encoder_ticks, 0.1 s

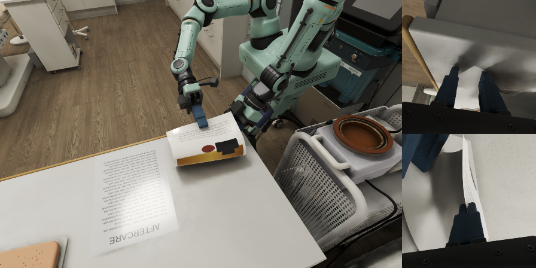R joints -14 76 36 61 32 28 -17, 419 342 867, -1 96 -29, 0 29 96, 2. L joints 32 14 1 135 -28 -20 -9, 334 342 799, 62 1 -78, 0 100 1, 34. Torso joints 283. Camera 553 759 1308, -20 -64 -74, -95 33 -3
1894,2918,2457,2741,2411,2369,1859,2,2411,2210,2061,3580,1733,1816,1942,34,283

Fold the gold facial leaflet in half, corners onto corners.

1853,2885,2424,2728,2408,2378,1917,0,2448,2162,2076,3623,1676,1821,1984,50,283
